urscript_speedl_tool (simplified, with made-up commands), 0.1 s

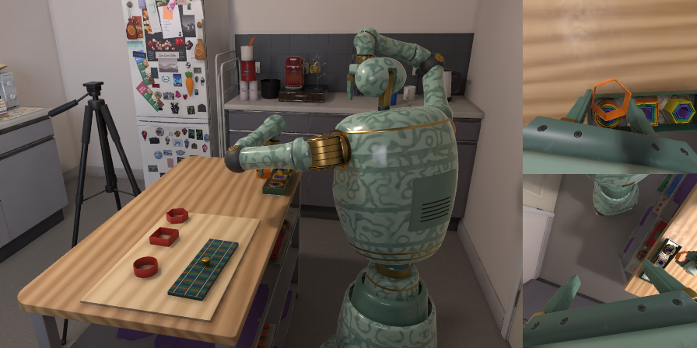R 394 301 1625, 0 100 0, -89 0 -46, 110. L 2 610 1605, -21 97 10, 47 1 88, 58. Base. Camera 695, -1 36 93, 100 2 0

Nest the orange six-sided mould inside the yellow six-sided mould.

right: speedl(in_tool([0.000, 0.000, 0.000, 0.00, 0.00, 0.00]), a=5)
right: rq_move(0)
left: speedl(in_tool([0.003, 0.244, 0.012, -0.09, 0.08, 0.36]), a=5)
left: rq_move(129)
set_base([0.000, 0.000, 0.00])
